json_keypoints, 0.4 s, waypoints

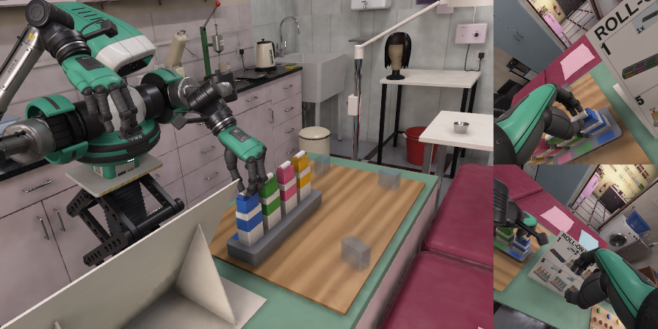R 522 -281 359, 1 0 -100, 100 -1 1, 38, tips 15 20 125, 24 73 125, 6 73 126, -10 41 66, -21 39 59. L 662 -93 177, 2 -1 -100, -100 0 -2, 12, tips 15 -33 124, 23 -60 125, 6 -60 125, -9 -40 58, -21 -40 53. Base. Camera 1114 -637 546, -58 71 -40, 79 60 -9
{"right": {"points": [520.5, -280.8, 478.9, 492.9, -280.7, 358.5, 550.9, -281.2, 359.2], "thumb": [15.1, 20.3, 124.7], "index": [23.5, 73.3, 124.9], "middle": [6.0, 73.3, 125.7], "ring": [-9.9, 40.6, 66.2], "little": [-21.0, 39.3, 59.3]}, "left": {"points": [659.8, -91.5, 296.5, 645.9, -92.5, 176.3, 677.9, -92.6, 176.8], "thumb": [14.9, -32.6, 124.0], "index": [23.5, -59.6, 125.4], "middle": [6.2, -59.6, 125.2], "ring": [-9.4, -40.0, 58.4], "little": [-21.4, -39.9, 53.1]}, "base": [0.0, 0.0, 0.000]}

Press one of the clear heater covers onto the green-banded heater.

{"right": {"points": [520.9, -280.7, 478.7, 493.4, -280.6, 358.4, 551.0, -281.2, 359.1], "thumb": [15.1, 20.5, 124.7], "middle": [6.0, 73.2, 125.7], "ring": [-9.9, 40.8, 65.9], "little": [-20.9, 38.5, 59.8]}, "left": {"points": [659.9, -91.2, 296.1, 638.1, -92.2, 175.7, 685.8, -92.3, 176.6], "thumb": [14.9, -25.0, 124.1], "index": [23.5, -68.1, 125.4], "middle": [6.2, -68.3, 125.2], "ring": [-9.4, -39.0, 61.7], "little": [-21.4, -38.9, 57.1]}, "base": [-0.1, 0.0, 0.000]}
